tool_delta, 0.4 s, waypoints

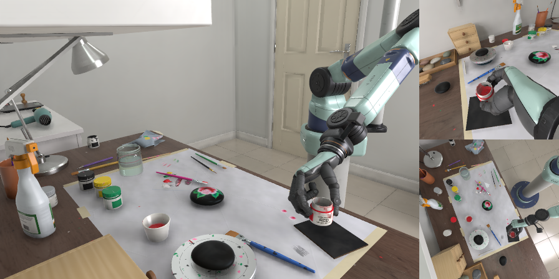R 218 349 551, 0 68 -73, -100 -1 -2, 39, tips 15 18 125, 24 73 125, 6 73 125, -10 43 56, -22 41 51. Camera 408, -1 32 95, 100 4 0

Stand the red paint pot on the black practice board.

R484480518501502501485t501514498i499493499m500494498r500500500l501499501
